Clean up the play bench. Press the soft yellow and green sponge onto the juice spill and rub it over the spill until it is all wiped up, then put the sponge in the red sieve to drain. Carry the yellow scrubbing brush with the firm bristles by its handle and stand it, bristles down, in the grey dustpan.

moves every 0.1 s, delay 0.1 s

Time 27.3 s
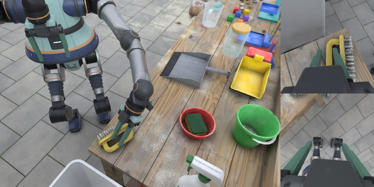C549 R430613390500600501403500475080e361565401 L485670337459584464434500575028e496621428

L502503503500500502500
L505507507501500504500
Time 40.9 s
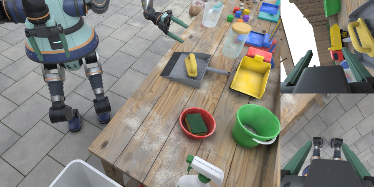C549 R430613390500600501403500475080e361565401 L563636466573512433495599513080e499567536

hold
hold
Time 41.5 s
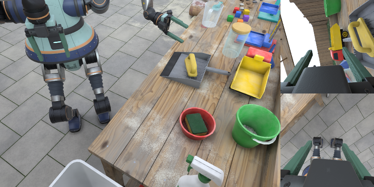C549 R430613390500600501403500475080e361565401 L563636466573512433495599512080e499567536

hold
hold
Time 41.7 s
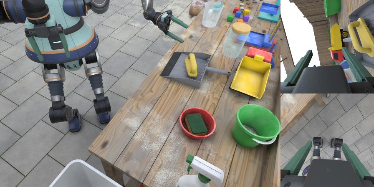C549 R430613390500600501403500475080e361565401 L563636466573512433495599512080e499567536

hold
hold
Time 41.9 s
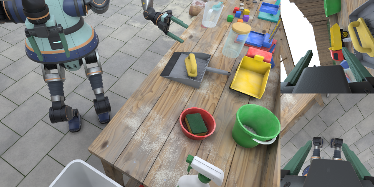C549 R430613390500600501403500475080e361565401 L563636466573512433495599512080e499567536

hold
hold
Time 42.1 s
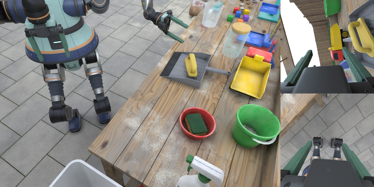C549 R430613390500600501403500475080e361565401 L563636466573512433495599512080e499567536

hold
hold
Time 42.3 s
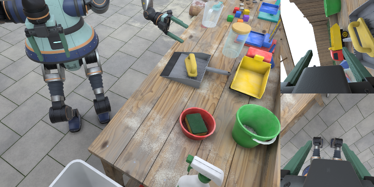C549 R430613390500600501403500475080e361565401 L563636466573512433495599512080e499567536

done
